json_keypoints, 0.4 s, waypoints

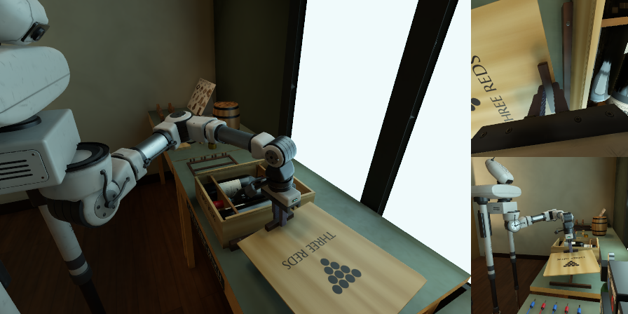R 704 -59 110, 11 0 -99, -17 99 -2, 15. Base. Camera 377 -508 576, 34 83 -44, 93 -38 1
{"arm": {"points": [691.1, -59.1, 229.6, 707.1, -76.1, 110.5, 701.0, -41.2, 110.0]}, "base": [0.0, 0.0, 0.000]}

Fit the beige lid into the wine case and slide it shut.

{"arm": {"points": [628.5, -18.9, 276.4, 652.7, -26.9, 158.7, 642.3, -9.9, 157.1]}}
